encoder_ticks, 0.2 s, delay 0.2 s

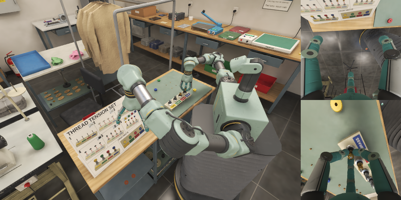R joints 92 88 -82 136 -123 119 100, 288 -396 882, 0 0 -100, 4 100 0, 12, tips 0 -14 146, 12 7 146, -13 7 146. L joints 129 32 -103 78 -109 133 -98, 503 214 1125, 0 0 -100, -9 -100 0, 142, tips 0 82 147, 71 -41 147, -71 -41 147. Torso joints 253. Base. Camera 306 666 1664, 20 -73 -66, -97 -24 -3
3098,3054,1110,3600,645,3404,3187,12,0,-14,146,12,7,146,-13,7,146,3512,2417,881,2937,808,3561,932,142,0,82,147,71,-41,147,-71,-41,147,253,0,0,2048

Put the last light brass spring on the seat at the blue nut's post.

3084,3056,1102,3601,641,3381,3192,0,0,-12,145,9,5,145,-10,5,145,3512,2417,881,2937,808,3561,932,142,0,82,147,71,-41,147,-71,-41,147,253,0,0,2048
